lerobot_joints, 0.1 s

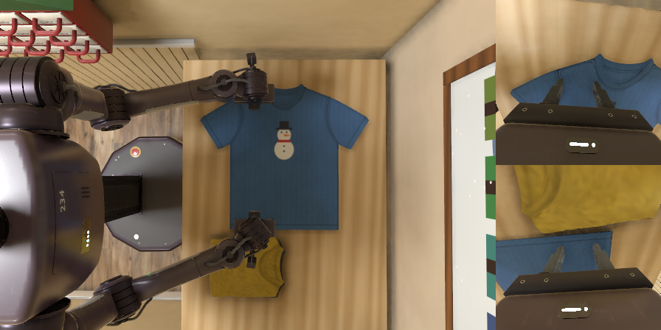R joints 6 -1 -20 80 -17 -85 -52, 447 -71 845, 0 0 -100, -100 2 0, 56. L joints 2 1 12 84 -9 -86 -93, 452 299 844, -1 0 -100, 100 -2 -1, 56. Torso joints 900. Base. Camera 457 69 2092, -2 3 -100, 100 -2 -2
{"right_j1.pos": 5.9, "right_j2.pos": -0.6, "right_j3.pos": -20.5, "right_j4.pos": 79.6, "right_j5.pos": -16.8, "right_j6.pos": -84.9, "right_j7.pos": -51.7, "right_grip.pos": 51, "left_j1.pos": 1.8, "left_j2.pos": 1.3, "left_j3.pos": 11.7, "left_j4.pos": 83.6, "left_j5.pos": -9.4, "left_j6.pos": -85.7, "left_j7.pos": -93.5, "left_grip.pos": 51, "t1.pos": 900.2, "forward.pos": 0.0, "left.pos": 0.0, "turn_left.pos": 0.0}

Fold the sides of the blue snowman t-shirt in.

{"right_j1.pos": 6.7, "right_j2.pos": -0.3, "right_j3.pos": -21.4, "right_j4.pos": 76.4, "right_j5.pos": -16.3, "right_j6.pos": -82.3, "right_j7.pos": -51.4, "right_grip.pos": 51, "left_j1.pos": 2.7, "left_j2.pos": 1.9, "left_j3.pos": 11.4, "left_j4.pos": 80.3, "left_j5.pos": -9.3, "left_j6.pos": -83.2, "left_j7.pos": -93.3, "left_grip.pos": 51, "t1.pos": 900.2, "forward.pos": -0.2, "left.pos": 0.1, "turn_left.pos": 0.0}
